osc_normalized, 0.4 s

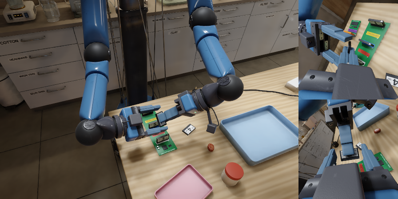R 591 -171 968, 1 98 -20, 91 -9 -40, 65. L 590 -155 963, -34 -72 -60, -23 68 -69, 5. Camera 942 -363 1445, -65 29 -70, 41 91 0

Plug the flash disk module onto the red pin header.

[-0.064, -0.116, 0.009, -0.082, 0.003, -0.182, -0.78, 0.010, 0.024, 0.028, 0.116, 0.042, 0.167, 1.00]
